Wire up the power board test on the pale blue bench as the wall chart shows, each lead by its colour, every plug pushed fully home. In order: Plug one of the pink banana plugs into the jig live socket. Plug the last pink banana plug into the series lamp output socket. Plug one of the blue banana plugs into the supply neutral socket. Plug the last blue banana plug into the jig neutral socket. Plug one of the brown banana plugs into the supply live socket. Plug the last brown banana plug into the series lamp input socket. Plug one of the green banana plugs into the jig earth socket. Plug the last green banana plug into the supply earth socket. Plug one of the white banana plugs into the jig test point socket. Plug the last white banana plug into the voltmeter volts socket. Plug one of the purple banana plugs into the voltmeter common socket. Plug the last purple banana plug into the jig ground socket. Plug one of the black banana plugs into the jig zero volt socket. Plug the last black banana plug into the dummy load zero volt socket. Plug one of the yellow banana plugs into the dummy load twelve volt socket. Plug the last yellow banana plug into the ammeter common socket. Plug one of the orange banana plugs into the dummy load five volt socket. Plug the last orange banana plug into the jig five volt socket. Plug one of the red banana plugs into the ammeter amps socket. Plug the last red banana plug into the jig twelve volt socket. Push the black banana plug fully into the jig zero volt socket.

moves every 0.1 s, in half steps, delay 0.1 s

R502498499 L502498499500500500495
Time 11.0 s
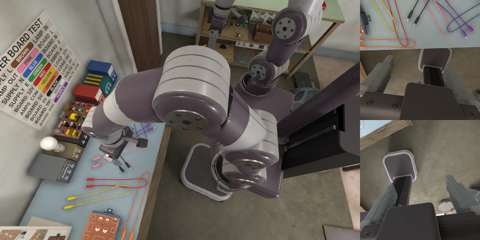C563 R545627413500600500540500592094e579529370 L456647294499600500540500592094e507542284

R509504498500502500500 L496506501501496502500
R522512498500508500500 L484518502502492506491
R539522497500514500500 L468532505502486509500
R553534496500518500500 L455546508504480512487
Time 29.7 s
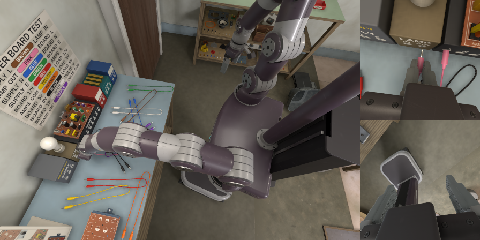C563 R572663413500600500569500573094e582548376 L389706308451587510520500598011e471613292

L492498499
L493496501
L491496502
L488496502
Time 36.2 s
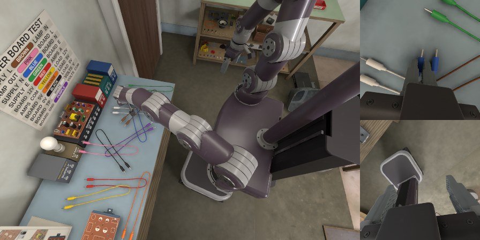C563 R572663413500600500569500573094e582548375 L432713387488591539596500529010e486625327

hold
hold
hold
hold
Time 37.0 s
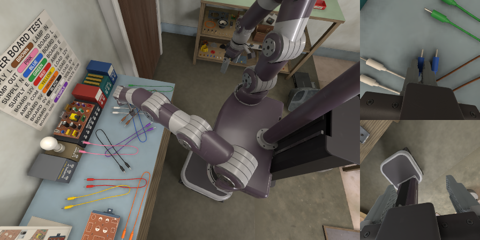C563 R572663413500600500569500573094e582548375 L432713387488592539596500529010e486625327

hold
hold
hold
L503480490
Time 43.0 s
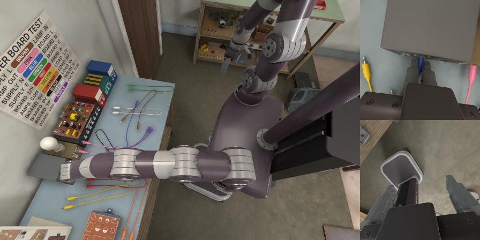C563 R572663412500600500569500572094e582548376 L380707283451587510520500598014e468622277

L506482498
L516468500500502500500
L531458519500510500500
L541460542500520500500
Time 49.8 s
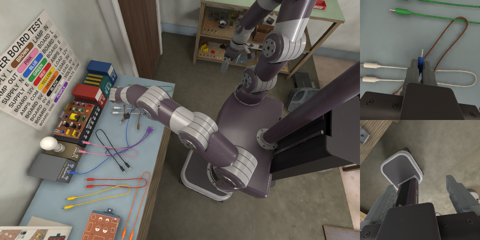C563 R572663413500600500569500572094e582548375 L441696379501589545600501496010e487604320

L504418463502466499500
L499426463499466498500
L490440459499466498500
L487452454500464500500
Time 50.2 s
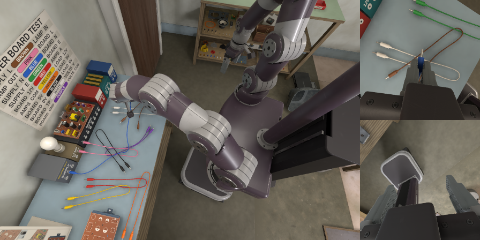C563 R572663413500600500569500572094e582548375 L441681371489589545598500522010e492587314

L481464451502464499500
L476472450502466499500
L472480448501464502500
L469486445500464503500
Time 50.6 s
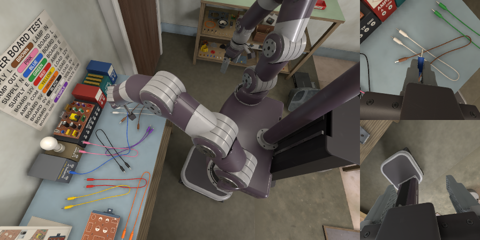C563 R572663413500600500569500572094e582548375 L436675361478588542588500548010e494580309

L468492444500464500500
L468496444500466500500
L464502442500466503500
L462506443500464503500
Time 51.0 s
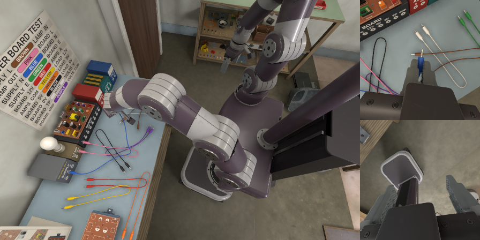C563 R572663413500600500569500572094e582548375 L428674348467588535572500569010e494578304

L460510443501464502500
L460514443501464502500
L455520444500464503500
L453530448500466503500
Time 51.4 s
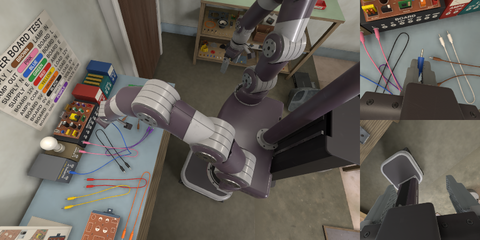C563 R572663413500600500569500572094e582548375 L417678335457587524548499588010e489580301

L444544452500466503500
L439560459500468503500
L437572469500472503500
L440576479500476503500
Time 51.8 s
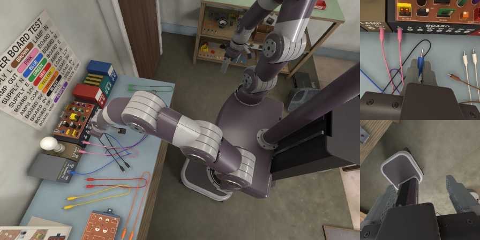C563 R572663413500600500569500572094e582548375 L403692327453587514527499596010e480593302

L448574485500482503500
L455564492500488503500
L468548498
L480532501
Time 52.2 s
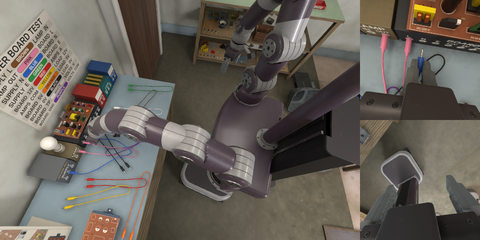C563 R572663413500600500569500572094e582548375 L395705326451587510519500598010e474611302

L491514502
L498502501
hold
hold
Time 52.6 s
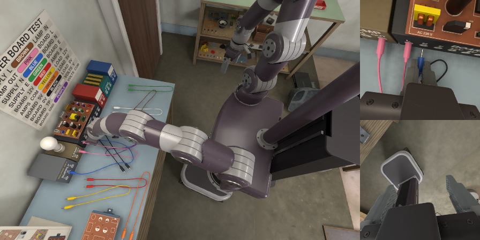C563 R572663413500600500569500572094e582548375 L394707326451586510520500598010e474614303

hold
hold
hold
L503498500
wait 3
L500498500
L496498501
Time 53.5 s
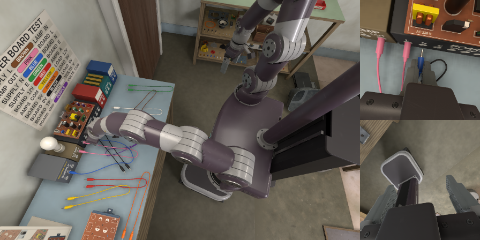C563 R572663413500600500569500572094e582548375 L394707327451587510520500598010e474614303

L493498501
L492498499
L492498499
L491498502
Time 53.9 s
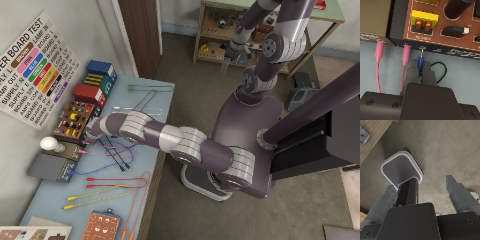C563 R572663413500600500569500572094e582548375 L392707327451587510520500598010e473616303

L490498503
L488498502
L488498502501500502500
L487498503
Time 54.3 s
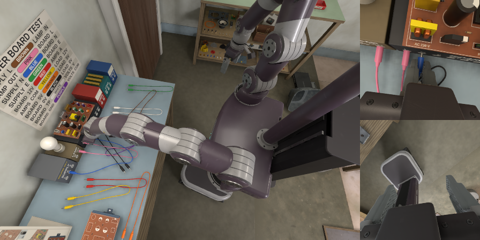C563 R572663413500600500569500572094e582548375 L390707327451587510520500598010e473619303

L487498503
L484498502
L482498504
L487498503
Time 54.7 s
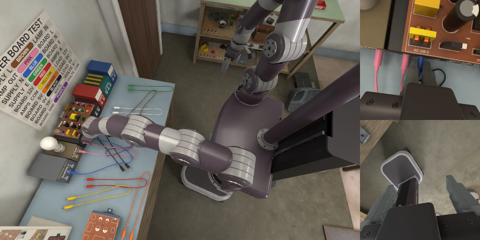C563 R572663413500600500569500572094e582548375 L388707328452587510519500598010e472622303

L491496502
L496496501
L498496501
hold
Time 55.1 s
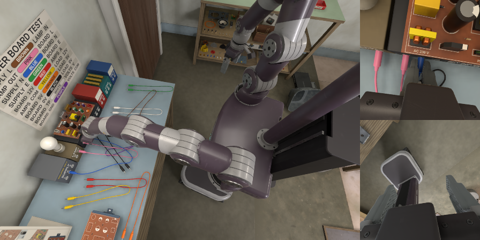C563 R572663413500600500569500572094e582548375 L388707328452587510519500598010e472621303

hold
L498496501501500504515
L500496500501500502508
L508484497
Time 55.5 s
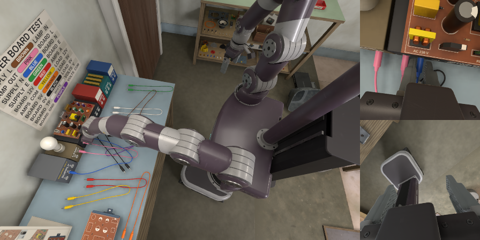C563 R572663413500600500569500572094e582548375 L388707328451587510519499598018e472621303

L515468493
L529454482500500500500
L545452467499498496500
L559460448498496494500
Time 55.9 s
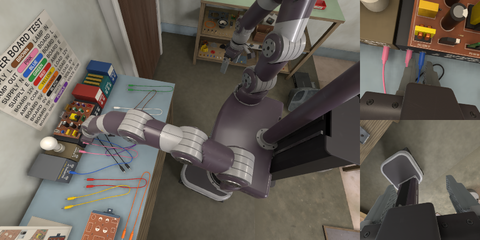C563 R572663413500600500569500572094e582548375 L394698324452587510519499598018e475606301

L569472435498494491500
L572478430498494488500
L571480428497494487500
L571480428498492488500
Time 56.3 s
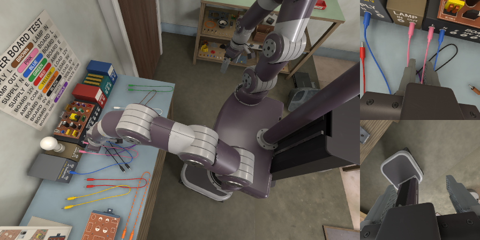C563 R572663413500600500569500572094e582548375 L410692308458590507514499599018e480590294

Re500502500 L572478427498492488500e521440465
L574478429498494488500
L572480430498494488500
L564482436497494490500
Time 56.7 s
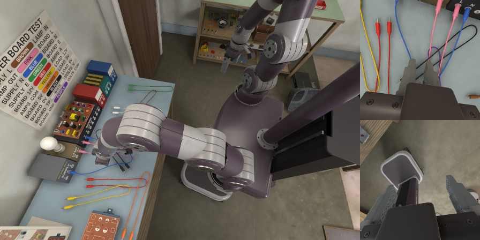C563 R572663413500600500569500572094e582548375 L426688293464593504509499600018e485578286

L556484445497496490500
L542488459498496491500
L527492473
L514496486
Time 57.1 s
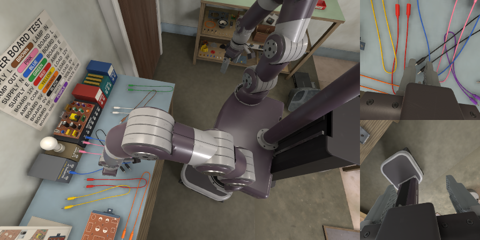C563 R572663413500600500569500572094e582548375 L433686285467594502507500600018e489573281

hold
hold
hold
B501500497
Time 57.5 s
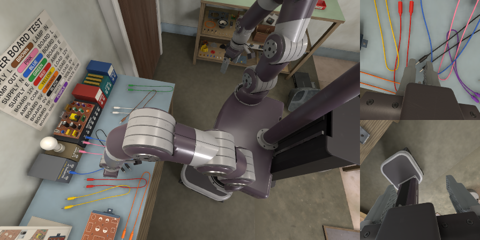C563 R572663413500600500569500572094e582548375 L433686285468595502507500600018e490573281

B503498487
B505495474
B508493461
B511492449
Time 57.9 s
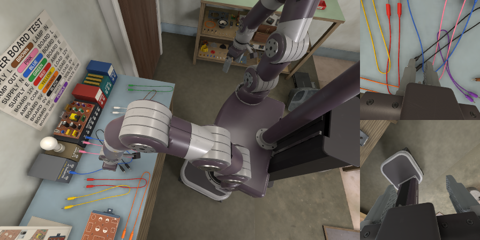C563 R578663415500600500574500567094e585548377 L431686298468595505514500599018e486573290

B513490439
B514489433
B514488429
B515487427
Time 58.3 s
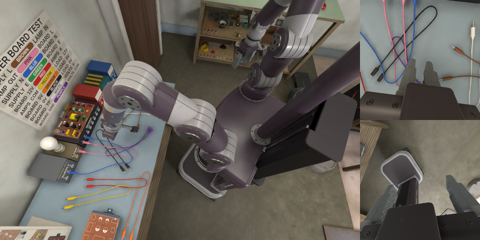C563 R595663421500600500586500550094e595548382 L427686336470595511534500594018e480573316

B515488428
B514489433
B512490441
B510492450
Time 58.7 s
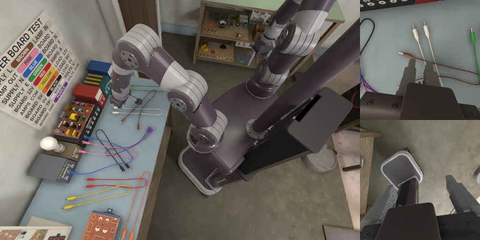C563 R615663423500600500595500530094e605548385 L432686377473595517554500584018e480572344

B508494461
B506496474
B503498489
hold
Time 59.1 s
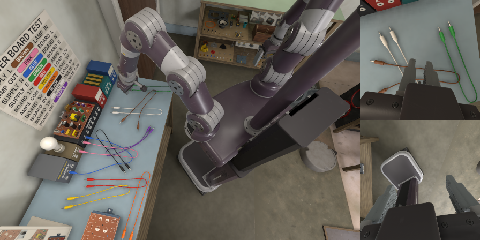C563 R621663423500600500597500524094e610548385 L436686389474595519559500581018e481572355

hold
L500498497
hold
hold
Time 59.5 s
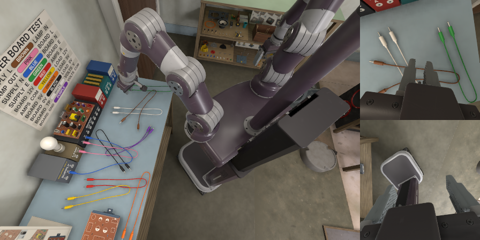C563 R621663422500600500597500524094e610548385 L436686389474595519559500581018e481573355

hold
hold
L501498494500494500500
L503500490501486502500
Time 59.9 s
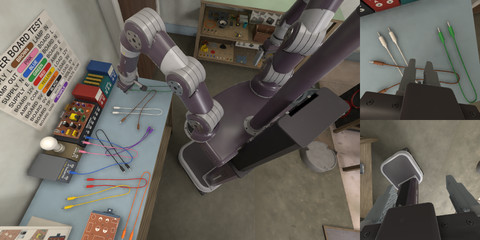C563 R621663422500600500597500524094e610548385 L436686388473595518556500583018e481573355

L504502486501478502500
L504500482500472503504
L504500479501468504500
L505502478501464504500
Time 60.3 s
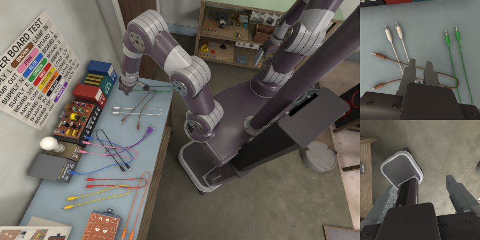C563 R621663422500600500597500524094e610548385 L436686385469594514540500591022e484574354

L505502478501464504497
L504502476501464504500
L505502478501464502500
L505502478501464502500
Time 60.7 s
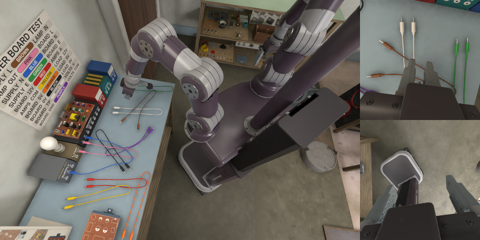C563 R621663422500600500597500524094e610548385 L437687380464593504510500599019e489577352

L505502478500464503500
L507502477498464504500
L507502477498464504505
L505502478501464504500
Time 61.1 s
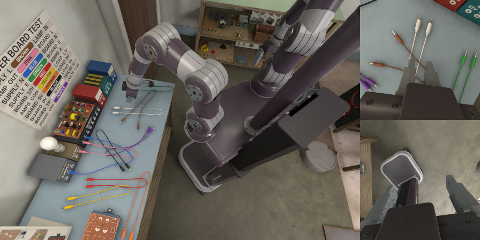C563 R621663422500600500597500524094e610548385 L438688375462592494486500599019e492580351

L507504477500466503500
L507504477498466504500
L507506477498464504505
L508506478500464503497
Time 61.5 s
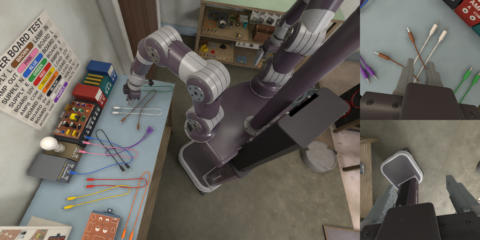C563 R621663422500600500597500524094e610548385 L440690370463591482456500590021e493582352

L508506478498466501500
L508506478497466502500
L507506477498464504500
L510508477497464502500
